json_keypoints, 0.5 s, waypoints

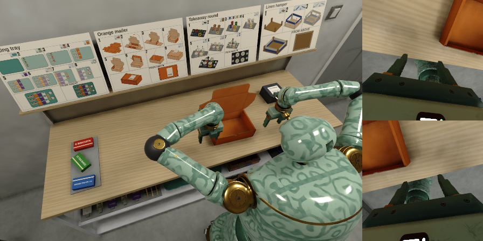R 428 -176 161, 1 0 -100, -1 -100 0, 75. L 433 190 161, 0 0 -100, -2 -100 0, 75. Base. Camera -43 471 1007, 59 -17 -79, -29 -96 -1
{"right": {"points": [426.6, -176.3, 280.8, 428.6, -128.7, 160.9, 427.3, -223.2, 160.6]}, "left": {"points": [432.7, 189.7, 280.8, 432.2, 141.9, 160.9, 434.0, 237.2, 160.8]}, "base": [0.0, 0.0, 0.000]}

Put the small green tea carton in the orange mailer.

{"right": {"points": [427.3, -175.0, 280.5, 429.1, -127.6, 160.6, 427.8, -222.1, 160.4]}, "left": {"points": [433.4, 190.9, 280.1, 432.8, 143.0, 160.2, 434.5, 238.3, 160.0]}, "base": [12.7, 71.6, 0.036]}
